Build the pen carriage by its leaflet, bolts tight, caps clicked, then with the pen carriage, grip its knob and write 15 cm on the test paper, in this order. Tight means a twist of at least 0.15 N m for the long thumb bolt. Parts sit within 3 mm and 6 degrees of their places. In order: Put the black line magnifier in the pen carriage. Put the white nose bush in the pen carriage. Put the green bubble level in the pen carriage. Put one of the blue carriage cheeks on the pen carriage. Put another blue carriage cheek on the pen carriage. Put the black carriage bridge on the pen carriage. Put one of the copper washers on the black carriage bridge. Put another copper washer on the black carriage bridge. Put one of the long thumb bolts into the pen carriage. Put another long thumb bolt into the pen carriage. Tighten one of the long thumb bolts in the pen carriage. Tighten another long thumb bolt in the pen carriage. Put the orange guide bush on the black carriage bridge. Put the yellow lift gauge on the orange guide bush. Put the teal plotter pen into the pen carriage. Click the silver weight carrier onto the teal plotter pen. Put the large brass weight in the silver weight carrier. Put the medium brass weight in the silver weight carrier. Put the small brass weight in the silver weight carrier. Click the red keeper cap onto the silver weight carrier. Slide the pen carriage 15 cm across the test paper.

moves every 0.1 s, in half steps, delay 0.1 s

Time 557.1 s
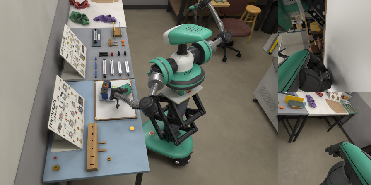C547 R629739703500600500439500579096t515488623i521606624m504606625r487607622l472604602e691749644 L493819553485559579402500482008t515470624i516439625m507455564r490457557l479459552e529756459

L502502499i501507498m500501501r500500501l500500501
L500502497t502491498i501509498r499500500
Lt502490497i501510497m500500499l500499500
Lt503488497i502512497r500499499l500499499
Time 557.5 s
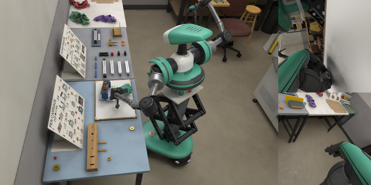C547 R629739703500600500439500579096t515488623i521606624m504606625r487607622l472604602e691749644 L493819553485559579402500482007t515470624i515439625m507456565r490458558l478459553e529756459

Lt503487497i502513496
Lt503486496i503514495r500500499l500500499
hold
Li502514495
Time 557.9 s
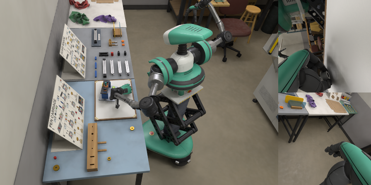C547 R629739703500600500439500579096t515488623i521606624m504606625r487607622l472604602e691749644 L493819553485559580402500482007t515469624i516439625m507455563r490457557l478458551e529756459

Lm500499499
L499500498
Lt502492498i501508498
L502498499t499506501i499493502m500501501
